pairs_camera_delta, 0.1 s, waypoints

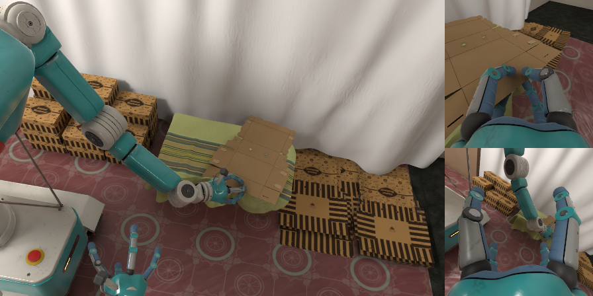R -213 225 850, -18 -67 72, 90 18 39, 126, tips 0 -73 123, 72 0 123, 0 72 123, -72 0 123. L 59 130 1246, 82 -2 57, 57 -1 -82, 18, tips 0 16 123, 16 0 124, 0 -16 124, -15 0 124. Camera 1263, 7 -62 -78

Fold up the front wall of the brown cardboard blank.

R: position x=+0 y=+0 z=+0 | L: position x=+1 y=+0 z=+2 rotation rx=+0.0 ry=+0.1 rz=+0.0 grip=-13 thumb thumb_x=+0 thumb_y=-6 thumb_z=+0 index index_x=-8 index_y=+0 index_z=-1 middle middle_x=+0 middle_y=+8 middle_z=-1 ring ring_x=+8 ring_y=+0 ring_z=-1
